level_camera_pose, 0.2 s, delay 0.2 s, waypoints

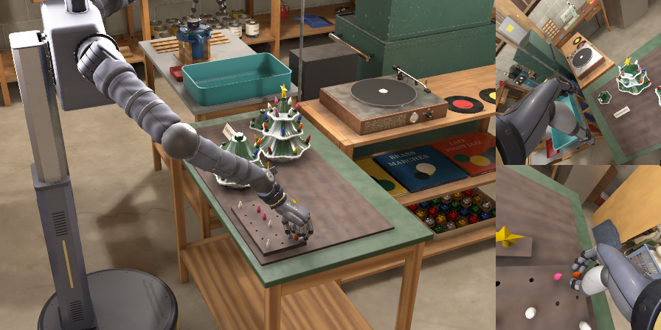R 139 1199 1574, 0 100 0, 98 0 -17, 18, tips 15 30 125, 24 63 126, 6 64 125, -10 40 66, -21 39 59. L -147 729 2264, 0 100 0, -94 0 -35, 96, tips 15 12 123, 21 -106 124, 4 -106 125, -13 -107 122, -28 -104 102. Base. Camera 2037, 0 52 86, 100 1 0
R535800643500600500598500483018t500500500i500500500m500500500r500500500l500500500 L463682816500600500406500465096t500500500i500500500m500500500r500500500l500500500 B500500500

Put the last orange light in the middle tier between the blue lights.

R535800643500600500598500483006t500507500i500492500m500495500
